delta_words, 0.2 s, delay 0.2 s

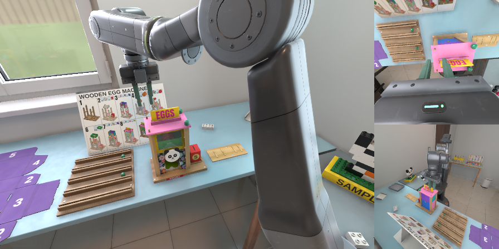R -150 239 524, 0 100 0, 96 0 28, 28. Base. Camera 1303, -2 54 84, 100 3 0

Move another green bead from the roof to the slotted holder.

R right 92 up 1 near 23 tipaway 0 B500500500
